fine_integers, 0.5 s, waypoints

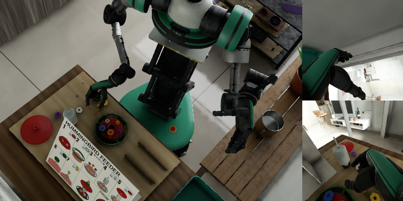R 444 -207 129, 73 15 -67, 20 -98 1, 25, tips 15 19 124, 15 75 126, 7 44 74, -10 40 65, -21 39 59. L 529 322 673, 83 -55 10, -55 -78 31, 96, tips 15 12 123, 21 -106 124, 4 -106 125, -13 -107 122, -28 -104 102. Base. Camera 1011 224 1628, -43 -13 -89, -47 88 10
44352,-20745,12902,-27887,-2880,-12368,2525,1454,1890,12431,1483,7469,12558,659,4360,7361,-979,4025,6466,-2121,3894,5891,52933,32227,67317,17408,-2377,17587,9600,1504,1197,12309,2112,-10565,12424,396,-10618,12530,-1256,-10691,12154,-2812,-10441,10220,0,0,0

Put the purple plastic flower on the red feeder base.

50933,-35858,7205,-28223,-1705,-12549,2571,1469,1873,12433,1472,7474,12558,658,4372,7326,-997,4013,6591,-2086,3885,5882,52970,32233,67319,17415,-2367,17589,9600,1503,1196,12309,2112,-10563,12425,396,-10616,12531,-1257,-10692,12153,-2812,-10439,10221,2,5,0
